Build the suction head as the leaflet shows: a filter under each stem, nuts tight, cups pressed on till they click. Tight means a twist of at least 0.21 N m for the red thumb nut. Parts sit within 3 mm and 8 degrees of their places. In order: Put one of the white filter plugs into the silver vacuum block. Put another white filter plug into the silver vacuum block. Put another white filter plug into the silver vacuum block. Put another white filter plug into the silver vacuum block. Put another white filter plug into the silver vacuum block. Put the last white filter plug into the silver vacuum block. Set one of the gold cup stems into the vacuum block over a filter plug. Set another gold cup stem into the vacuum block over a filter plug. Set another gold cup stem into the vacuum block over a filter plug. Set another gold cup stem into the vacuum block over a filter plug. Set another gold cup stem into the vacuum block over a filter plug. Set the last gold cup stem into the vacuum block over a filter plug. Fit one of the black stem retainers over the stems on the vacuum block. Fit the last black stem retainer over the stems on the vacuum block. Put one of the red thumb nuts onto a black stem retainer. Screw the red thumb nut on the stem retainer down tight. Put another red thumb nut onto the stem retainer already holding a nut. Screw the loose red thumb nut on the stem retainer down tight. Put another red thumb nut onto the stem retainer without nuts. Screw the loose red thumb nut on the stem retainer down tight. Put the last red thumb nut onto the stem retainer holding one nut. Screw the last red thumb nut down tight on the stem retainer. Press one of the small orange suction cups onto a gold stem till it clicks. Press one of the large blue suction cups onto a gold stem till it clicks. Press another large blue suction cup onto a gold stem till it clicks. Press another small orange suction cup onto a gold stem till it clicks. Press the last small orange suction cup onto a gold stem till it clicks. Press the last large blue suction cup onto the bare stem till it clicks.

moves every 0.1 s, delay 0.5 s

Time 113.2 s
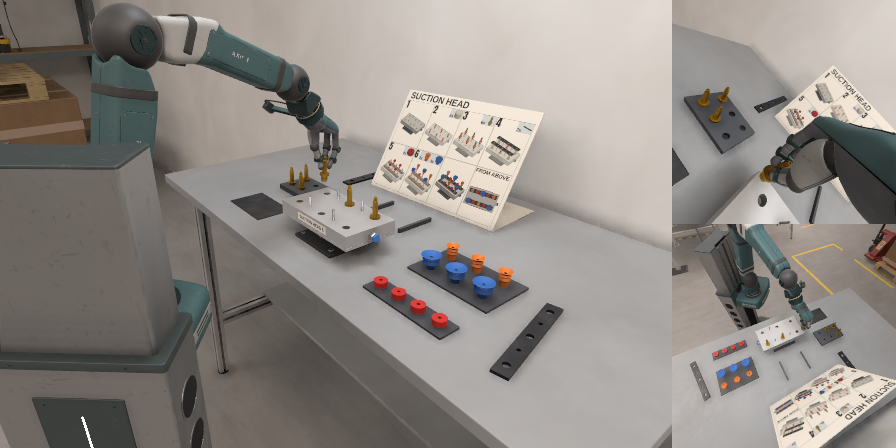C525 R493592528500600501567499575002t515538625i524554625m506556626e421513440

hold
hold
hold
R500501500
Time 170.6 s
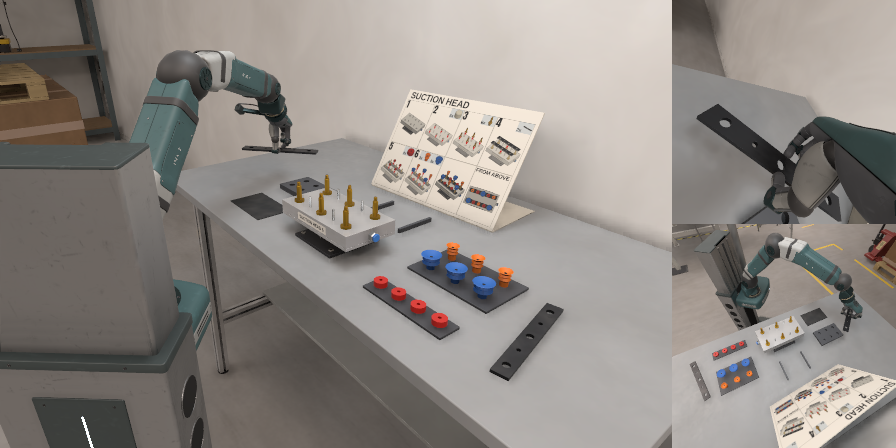C525 R460603592499600501533499595015t518526607i517567608m506544563e428530481

R516490456499506501500
R516491456499507500500
R516491456500507501500
R516491456500508501500
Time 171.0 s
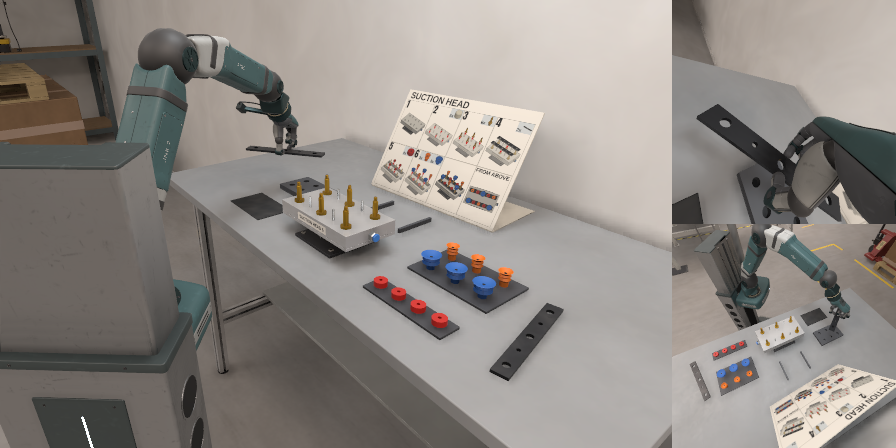C525 R466599574498600502541499591015t518526607i517567608m506544563e426521466

R516491456499508501500
R516491455499508501500
R517491455500509500500
R517491456500509500500
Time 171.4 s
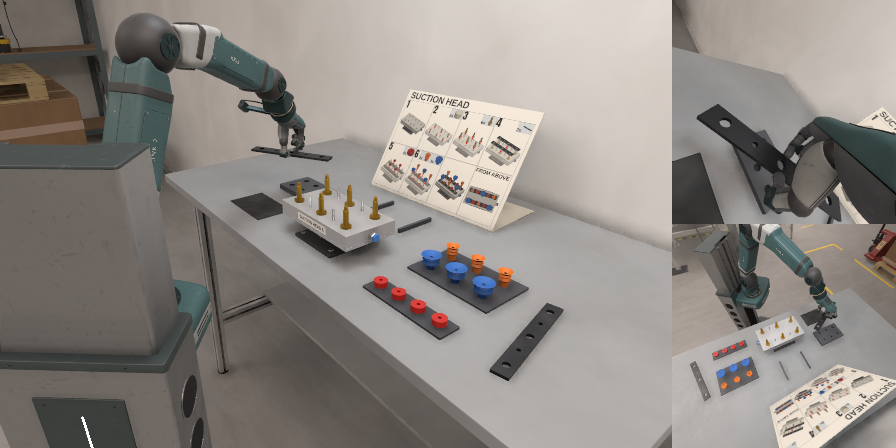C525 R472595555498600502550499587015t518526607i517567608m506544563e423516452

R517491456499509501500
R516491455499510501500
R517491454500511500500
R517493454500511500500
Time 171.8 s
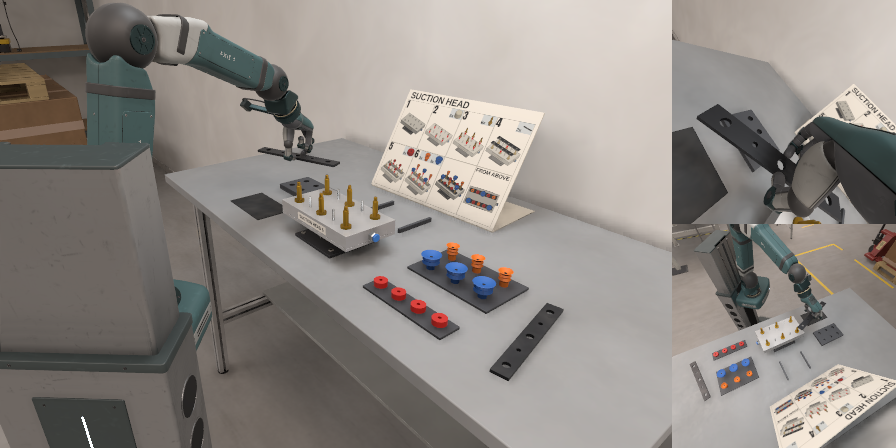C525 R478591537497600503560499580015t518526607i517567608m506544563e418513440

R517495455499511501500
R517498455499512501500
R517505456500512500500
R515513460500511500500
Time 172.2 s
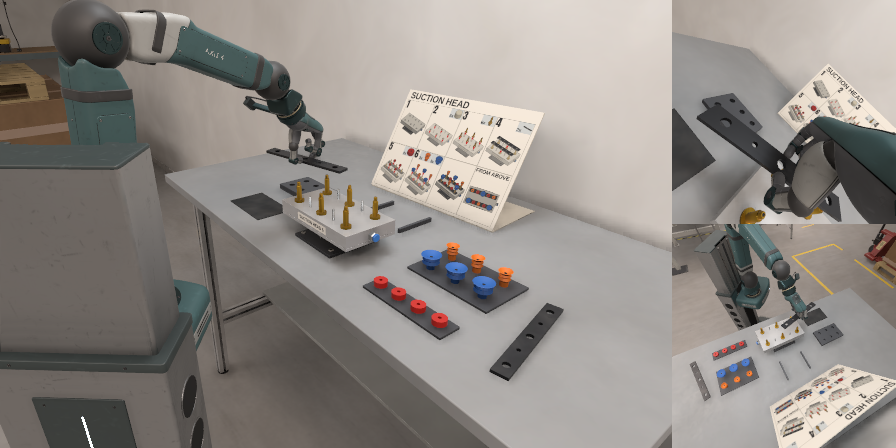C525 R484588519497600504571499571015t518526607i517567608m506544563e411512430

R511519473499507500500
R506520487499503500500
R503513495
hold
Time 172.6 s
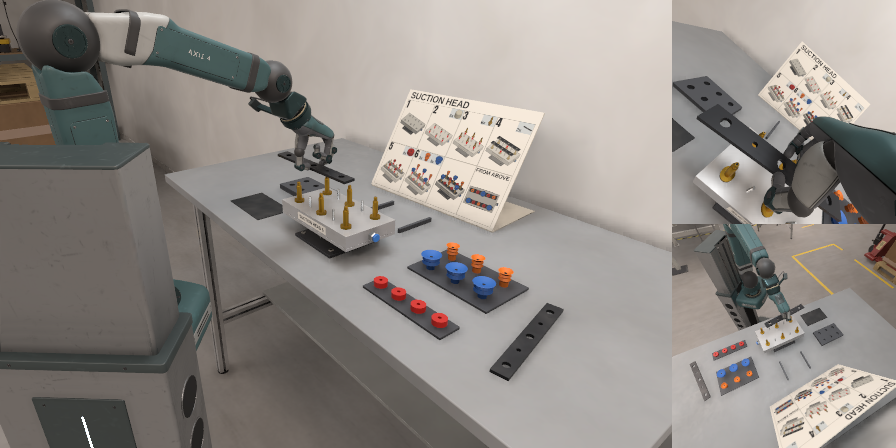C525 R489588501497600505582500558015t518526607i517567608m506544563e404512424

hold
hold
R501500500
hold
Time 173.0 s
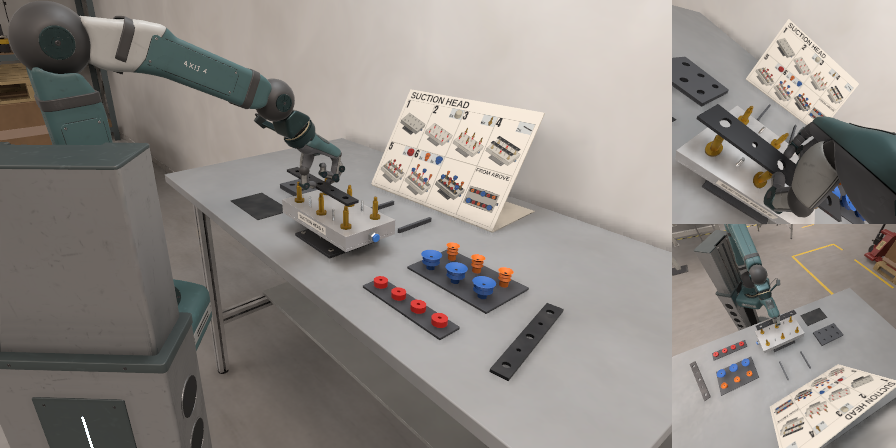C525 R492595494497600505585500553015t518526607i517567608m506544563e404512424

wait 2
R500504500
R500508500
R500510500
R500510500
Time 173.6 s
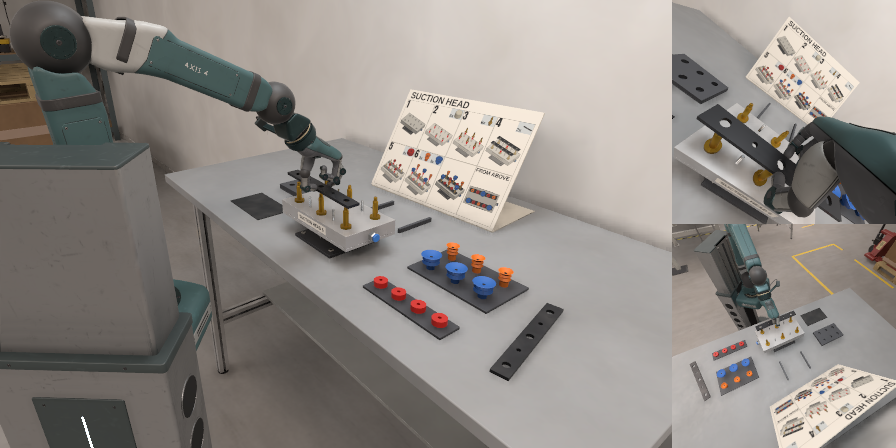C525 R492595494497600504585500553015t518526607i517567608m506544563e404512424

R500510500
R500510500
R500512500
R500513500
R500513500
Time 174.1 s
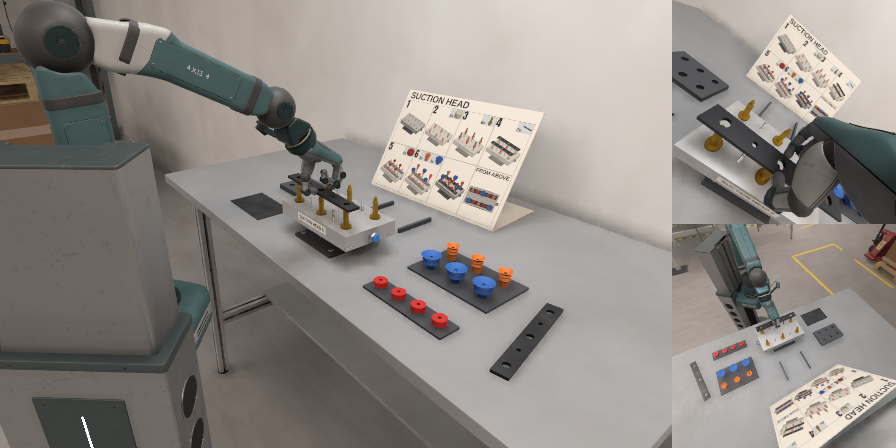C525 R492598494497600504585500553015t518526607i517567608m506544563e405512425

R500511500
R499509500
R500507500
R500505500500500499500
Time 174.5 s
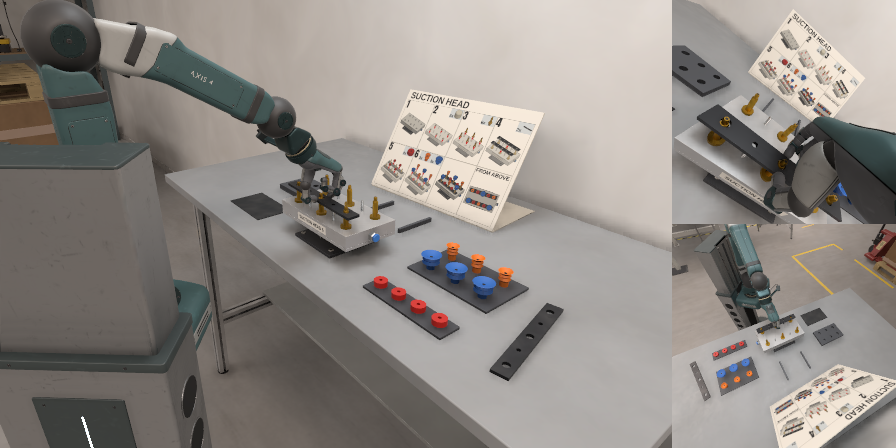C525 R492603494497600504585500553015t518526607i517567608m506544563e407512427

hold
hold
R500500500500500500500t499510496i502489495
Rt500504499i501496499
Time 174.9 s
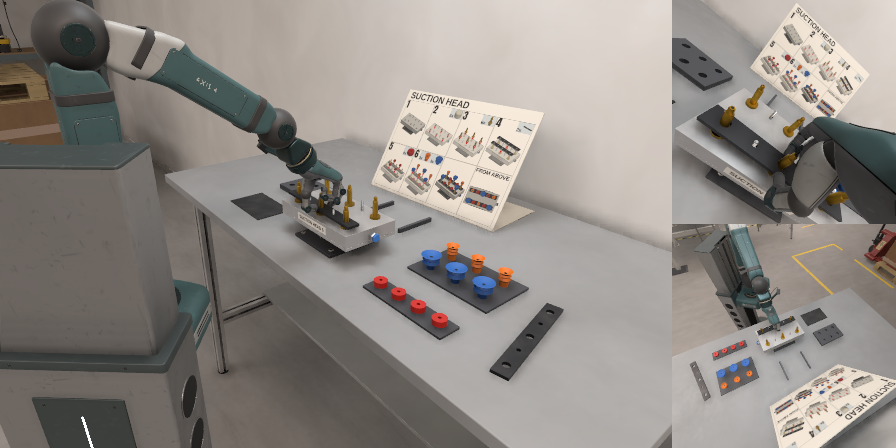C525 R492608494497600504585500553015t518526607i517567608m506544563e409512428

Rt500499500i500501500
Rt500497500i500503500
Rt499494501i499505500
Rt499493500i499507500m500499505
Rt499497499i499504499m500500506
Rm500501507
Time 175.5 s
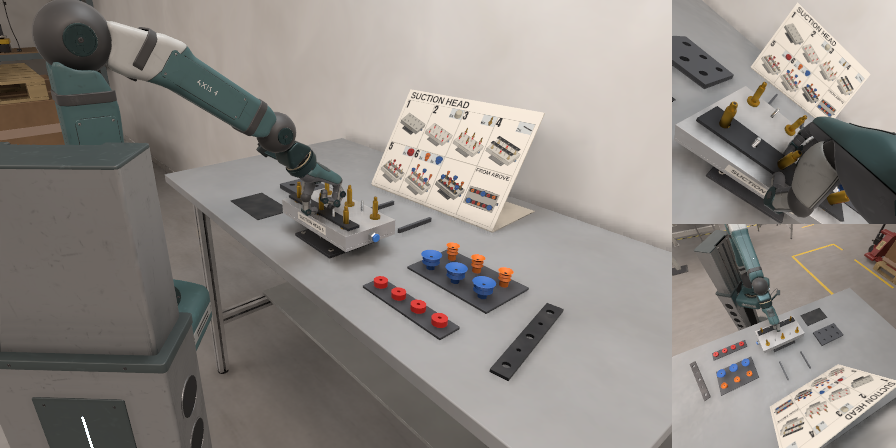C525 R492608494498600505585500553015t518526607i517567608m506544563e409512428

Rm500500506
Rm500499505
hold
hold
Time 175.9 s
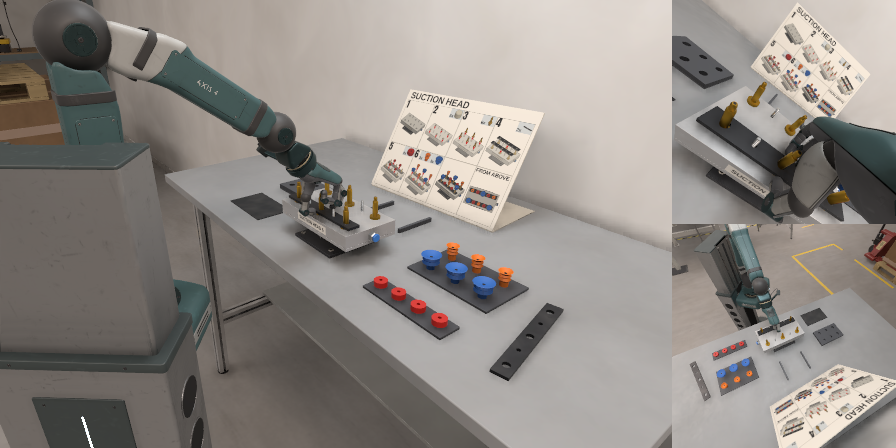C525 R492608494498600505585500553025t517519607i516574608m506544567e409512428

R500492500t500499500i500501500
R500483500
R500477500
R500477500
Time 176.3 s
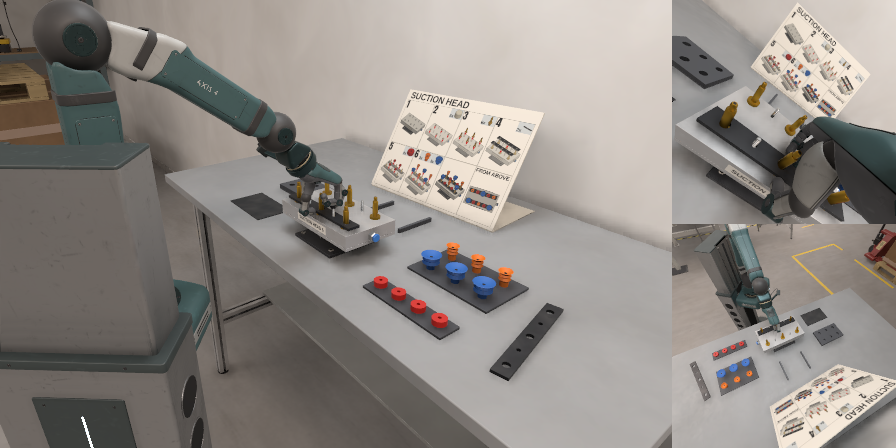C525 R492608494498600505585500553024t517520606i516574607m506543573e409512428

R500478500
R500478499
R504477496500502500500
R510477490501505501500
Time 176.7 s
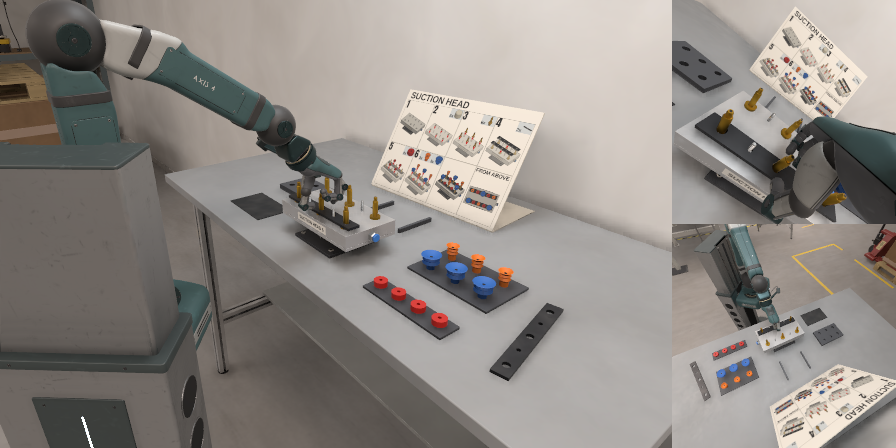C525 R492603494498600505585499553025t517519606i516574607m506543574e406512426

R521484480501510501500
R531493469502515501500
R536501464503517501500
R538505461503517500500
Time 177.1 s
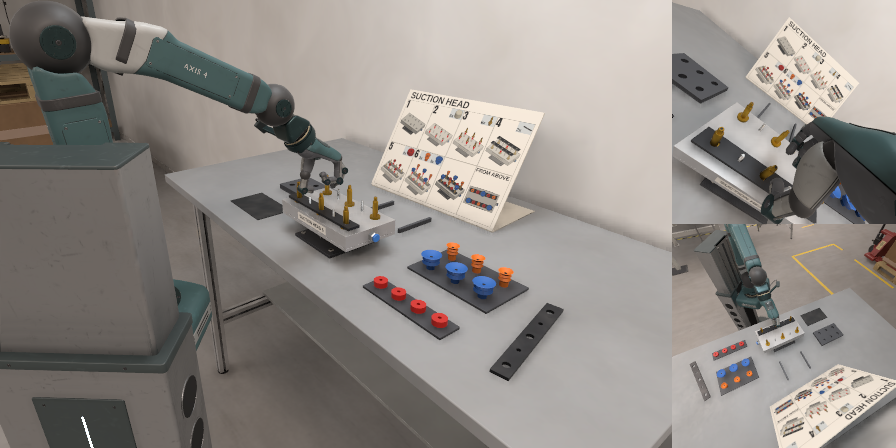C525 R493593493498600505585499552025t517519606i516575607m506543574e403512424

R538507460503517500500
R538509460503517500500
R538510460502516500500
R538511459502515500500
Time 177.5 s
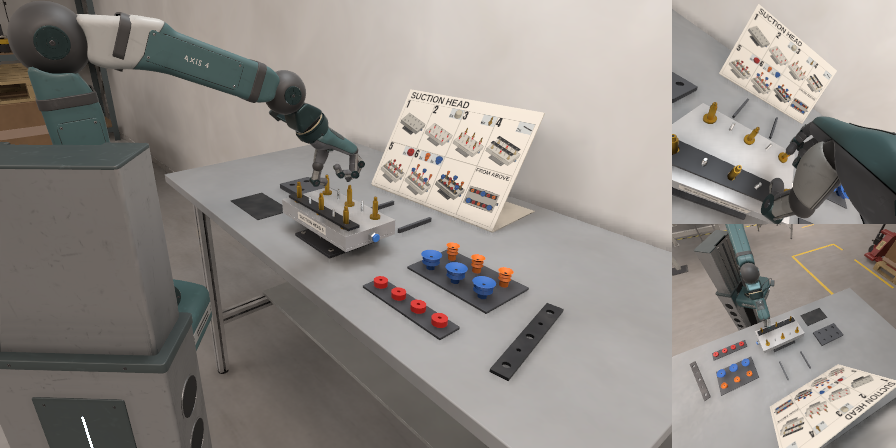C525 R503589483497600509594500535025t517519606i516575607m506543574e404512426

R538511459502515499500
R538511460503515499500
R537511460503514499500
R537511459503513499500
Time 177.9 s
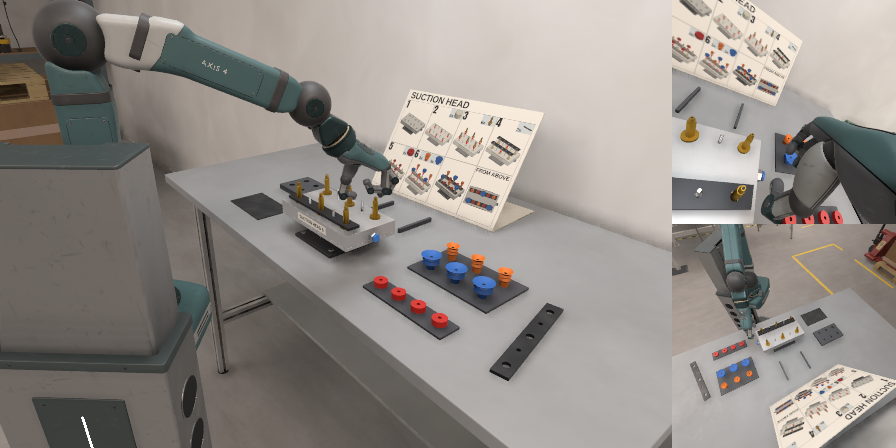C525 R519592468499599514599499511025t517519606i516575607m506543574e411512430

R537511459502513499500
R537510460503513499500
R537511461503512498500
R536511461503511498500
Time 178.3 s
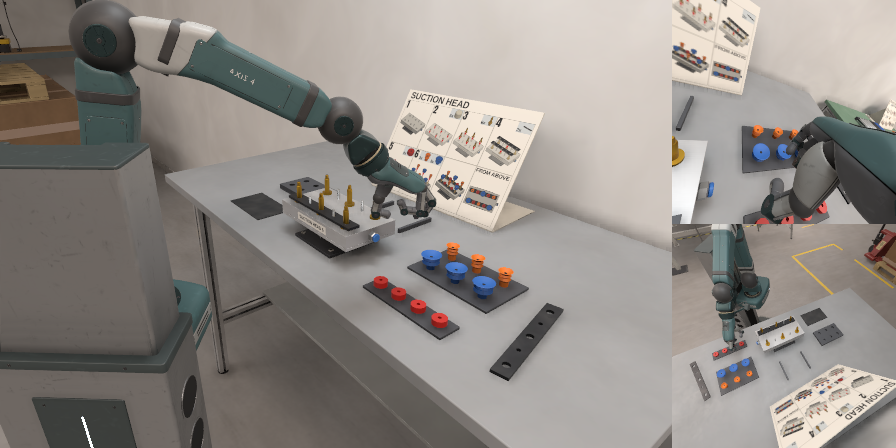C525 R534596453502598518600499490025t517519606i516575607m506543574e423512431

R536511461502511499500
R536511461503511499500
R536513461503510498500
R536515461502510498500
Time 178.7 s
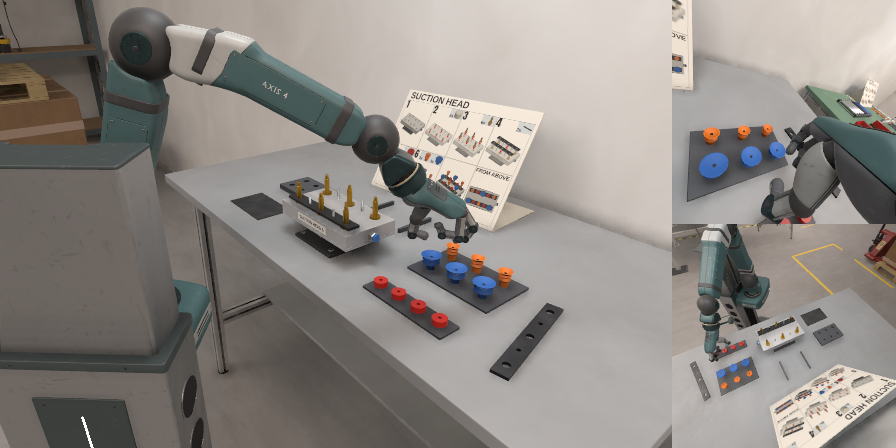C525 R550601437507597521596500472025t517519606i516575607m506543574e436515430

R534518463502509498500
R531520467502508498500
R522522477502506498500
R512522487
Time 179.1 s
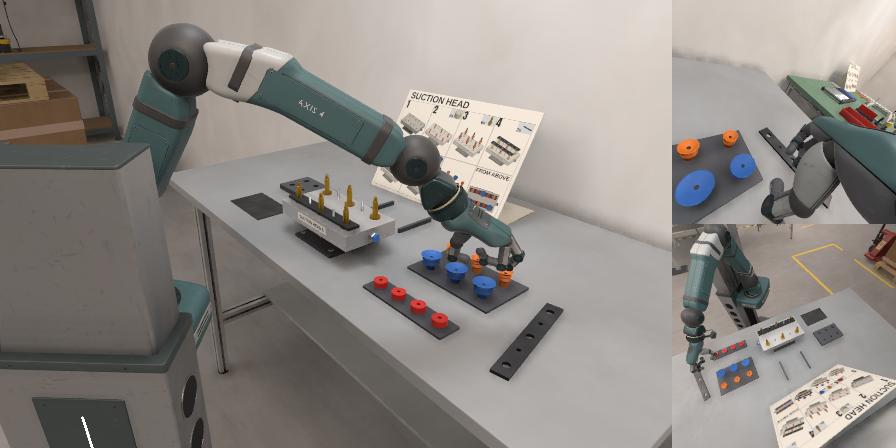C525 R565605422511596524591500458025t517519606i516575607m506543574e450521426

R504514493500501499500
hold
hold
R500500500
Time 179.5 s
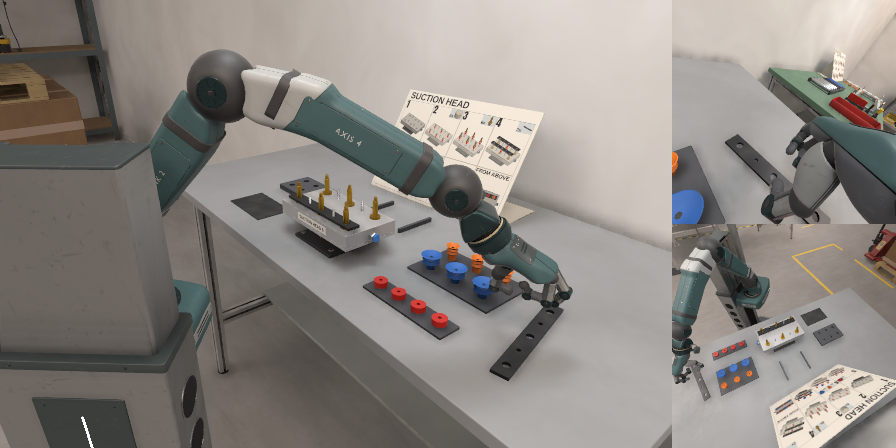C525 R578613410515595526585501448025t517519606i516575607m506543574e463529421

hold
hold
R500510501
R500520501
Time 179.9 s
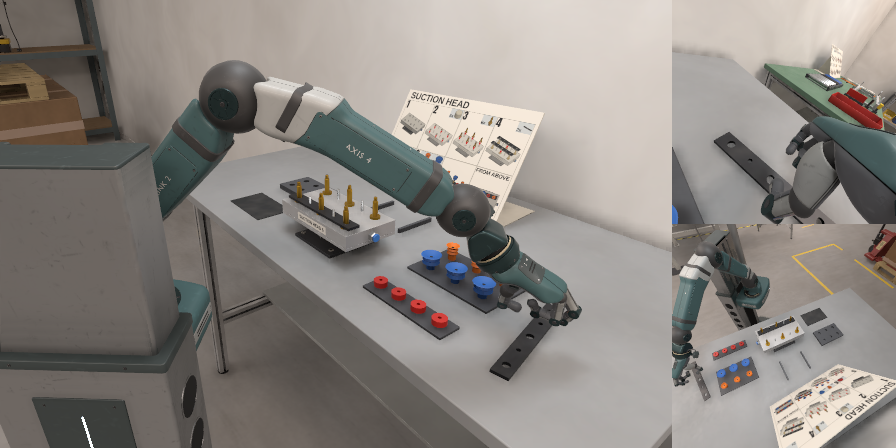C525 R579616408516595526585500447025t517519606i516575607m506543574e465531420

R500525501
R500523500
R500519500
R500513500
R499506500
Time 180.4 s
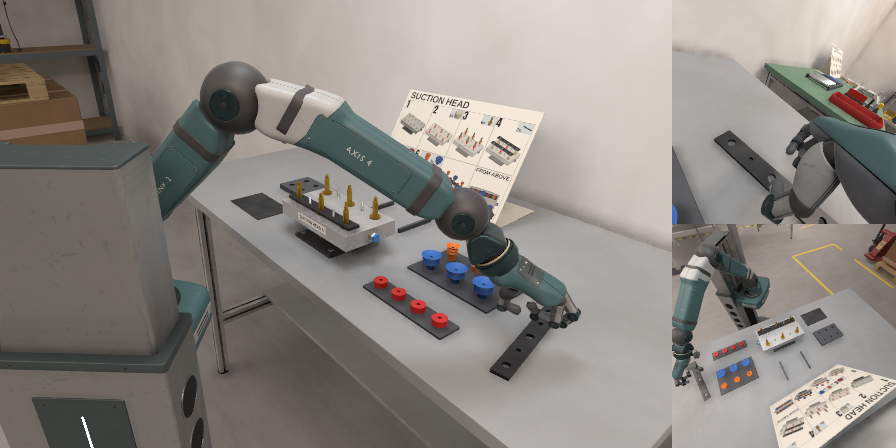C525 R579621408516595526585500447025t517519606i516575607m506543574e466532420

R499502500
hold
hold
Rt500504500i501495500
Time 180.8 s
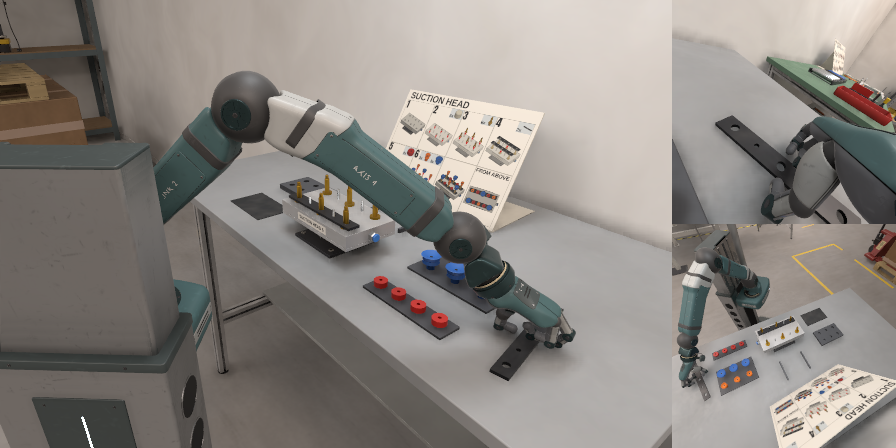C525 R579628408516595526585500447025t517519606i516575607m506543574e469535420

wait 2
Ri500496501
Ri500496501
Rt500503500i500495500
Rt500504501i500501500
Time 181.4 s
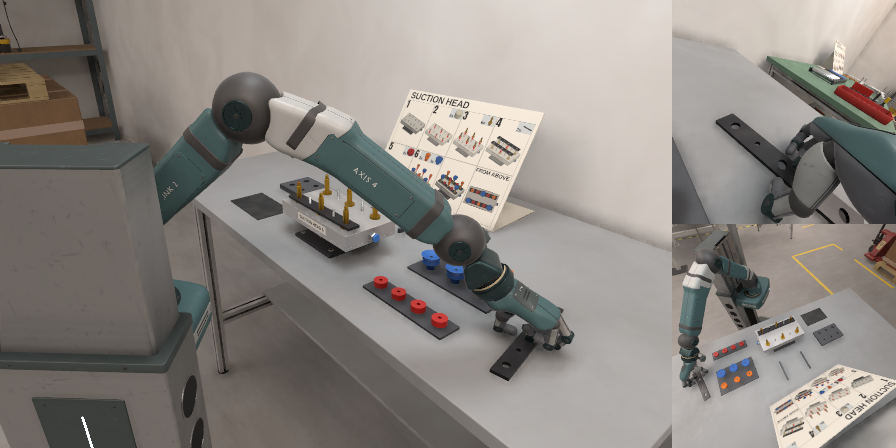C525 R579629408516595526585500447021t517521606i517571607m506543574e469535420

Rt500500501i500499500
R500502499498498501500t500504499i501494498m500500499
R501502498496495503500t500509497i502488495m500500497
R502502497494492504500t500514495i502486493
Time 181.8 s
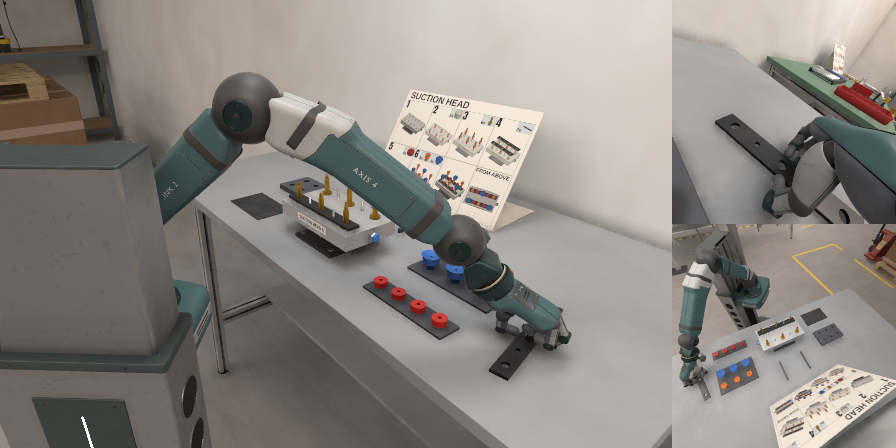C525 R579628408516595526585500447016t517524606i517566608m506543574e469535420

R502502496493491504500m500500497
R502502496493490503500t500515494i503485493m500500497
R502502497493490503500m500500497
R502502497493490503500m500500497
R502502497493490503500
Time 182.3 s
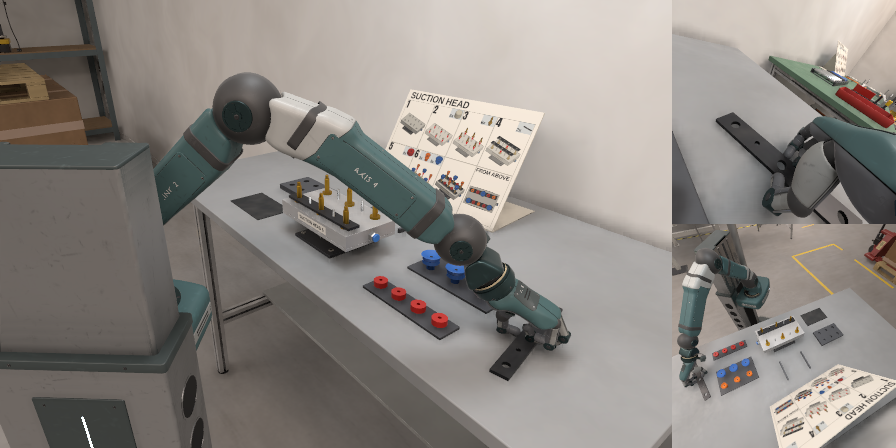C525 R579628408513596523587500451015t518525606i517566608m506543572e470536420

R501502497492490502500m500500497
R501502497492490502500
R501502497492490502500m500500497
R502502497492490502500
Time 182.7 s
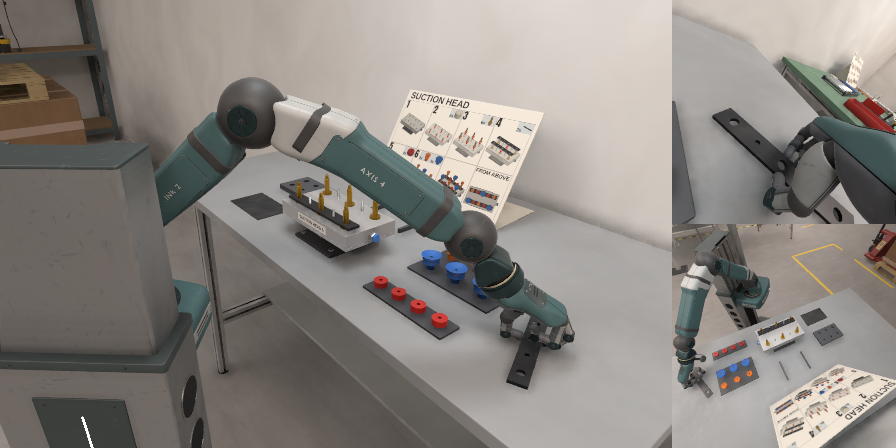C525 R580628406506599514593500463014t518525607i518566608m506543568e471537419

R502502497492490501500
R502502497492490501500m500502499
R501502498493491501500
R501502498495493501500
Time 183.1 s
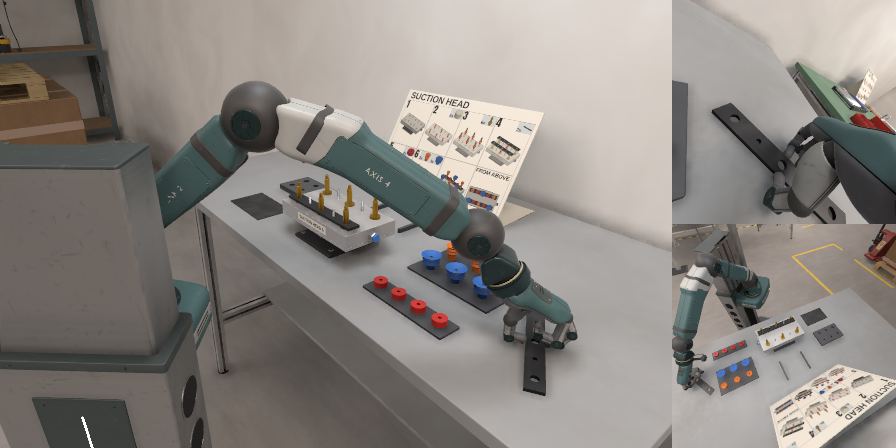C525 R580628404501600504597500477014t518526607i518566608m506543565e472538419

R500502498497496501500
R500502499
hold
hold
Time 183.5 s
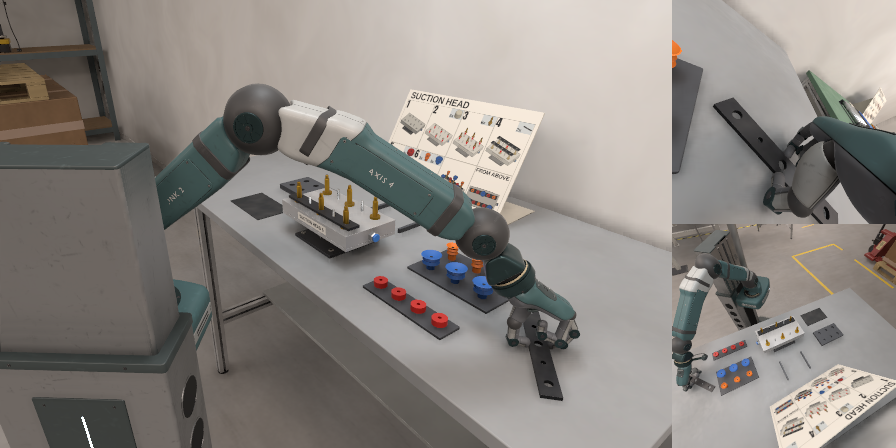C525 R581628402500600493600499491015t518526607i518566608m506545563e473539419

Rt500507497i501492497
Rt501500500i500499500
Rt500498500i500502500
Rt499495500i499504500
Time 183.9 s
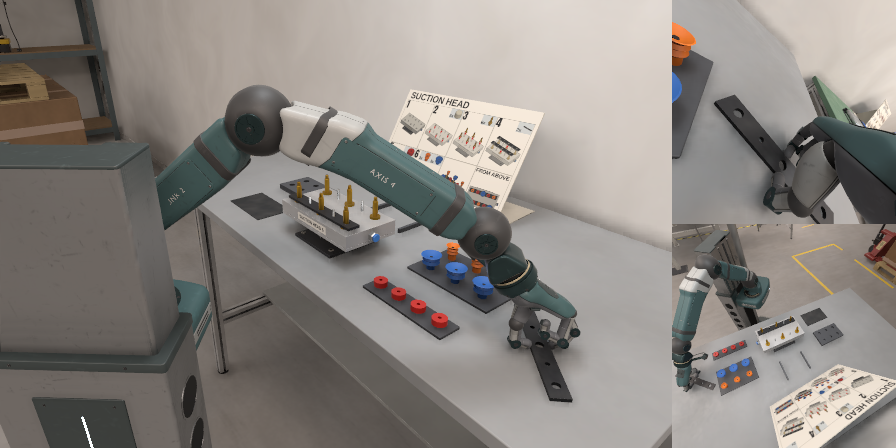C525 R581628402500599490600500496015t518526607i518566608m506545563e473539419

Rt499493501i499507500m500499503
Rt499494501i499507501m500499506
Rt499496500i499507501
Rm500500506
Rt499499499i498504500m500500505
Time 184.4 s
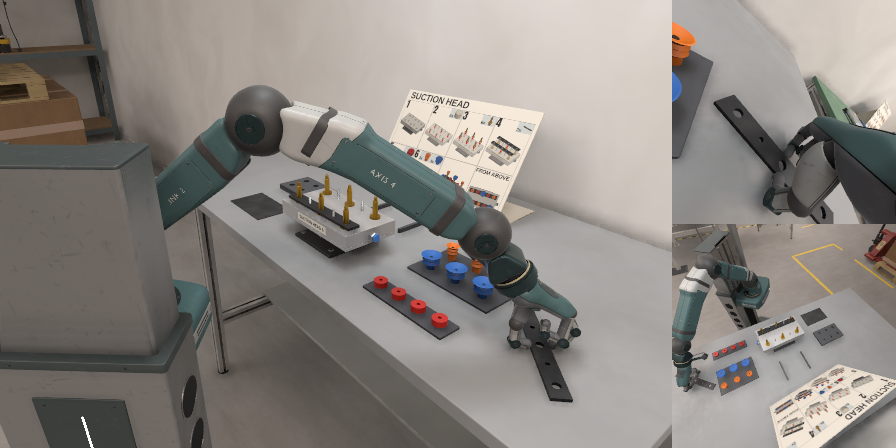C525 R581628402500599490600500496018t518524607i518567607m506545563e473539419

Rt500501499i499500500m500499505
Rt500504499i500496500m500499501
Rt501508499i501492499m500500497
R499501499501501500500t501510498i502490498m500500497
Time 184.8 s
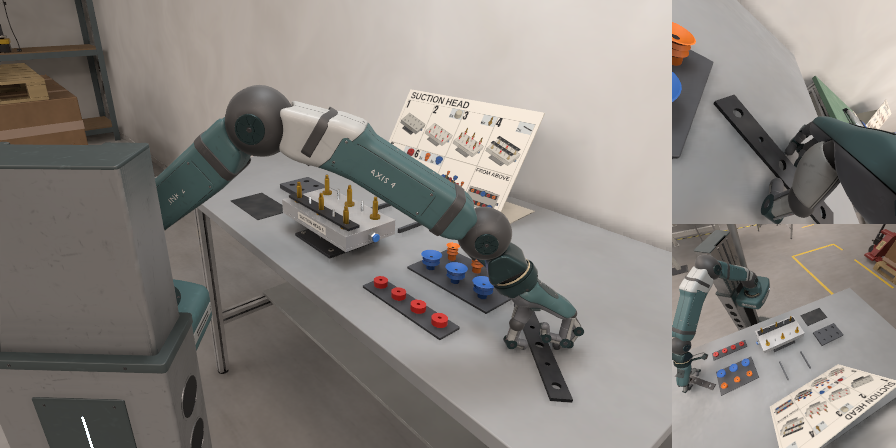C525 R581628402500599490600500496026t516518607i517574607m506544569e473539419

R499500499502503500500m500500497
R500499500503505500500t500495501i499507502m500500504
R500499500504505500500i498508502
R500499500504506500500t500494501i498508502
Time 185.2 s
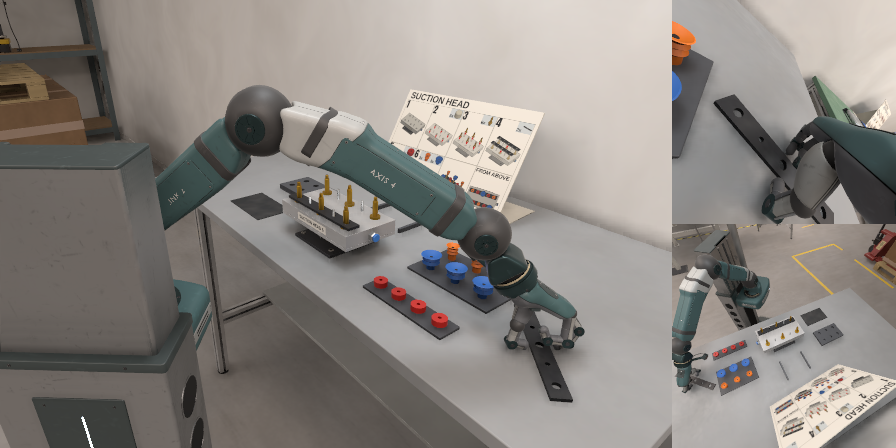C525 R581629402500599490600500496020t516522606i517571606m506543572e473539419

R500500499504506499500t500498501i499505502
R500501499503505499500
R499502499503504500500t500501500i499502501
R500502500502503500500
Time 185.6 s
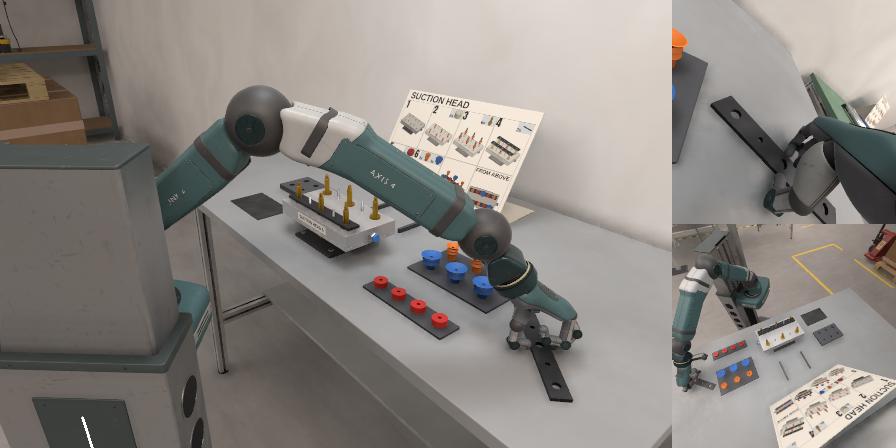C525 R581629402499600494600500490020t517522606i517572607m506543573e473539419

Ri500501501
Ri500500501
hold
Ri500500501
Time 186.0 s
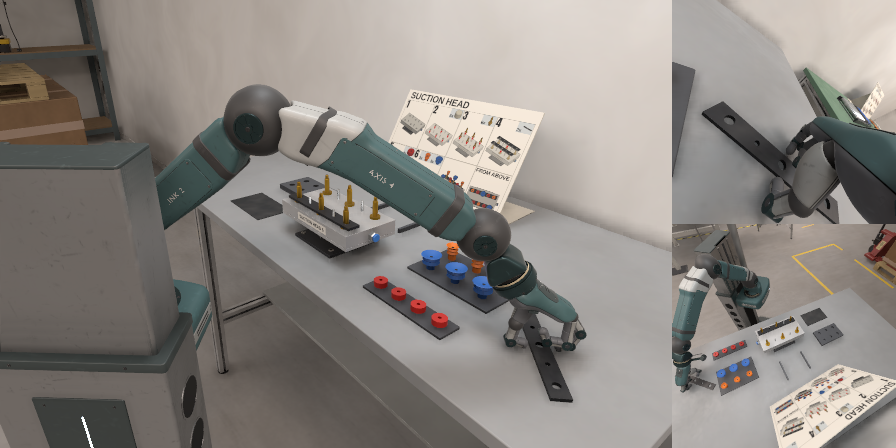C525 R581628402500600499599500483024t517520607i516575608m506544574e473539418

Rt500503500i500495500
hold
Rt501504500i501495500
Ri501495500
Rt500502500i500495500
Rt499497500i500495500
Rt499500499i500498499
